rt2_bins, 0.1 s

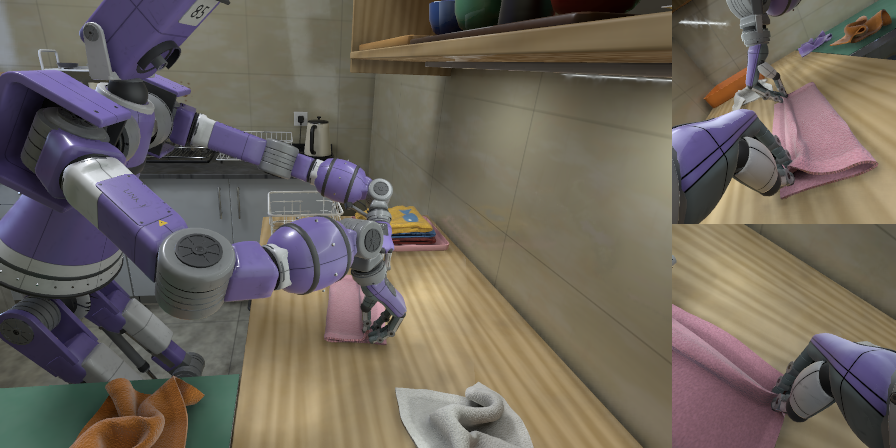R 575 -174 25, -29 6 -95, 95 -5 -30, 0, tips 16 37 124, 22 51 126, 5 48 125, -12 47 122. L 602 47 25, -11 -15 -98, -6 99 -15, 0, tips 14 -40 124, 21 -54 126, 7 -50 125, -13 -47 122. Base. Camera 449 -821 528, 6 92 -38, 100 -5 4

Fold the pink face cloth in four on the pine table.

0 129 128 128 128 125 128 255 127 125 130 129 130 129 128 130 129 128 129 128 128 129 128 128 127 129 255 127 131 131 129 126 129 128 127 129 128 127 128 128 128 128
